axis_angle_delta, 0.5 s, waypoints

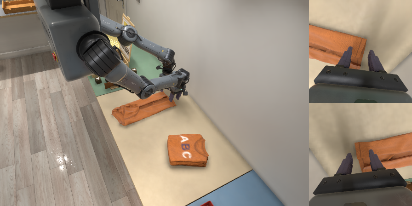R 551 -78 857, -12 8 -99, -99 -2 12, 50. L 549 39 858, -12 -9 -99, 99 1 -12, 48. Base. Camera -150 -871 1861, 40 58 -71, 85 -52 5

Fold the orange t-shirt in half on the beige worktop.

right position: 0.1 -0.1 -4.1; rotation: 0.19 0.81 -0.56 0.8
left position: -0.1 0.1 -4.2; rotation: -0.50 0.86 0.13 0.4
base: 0.0 0.0 0.0
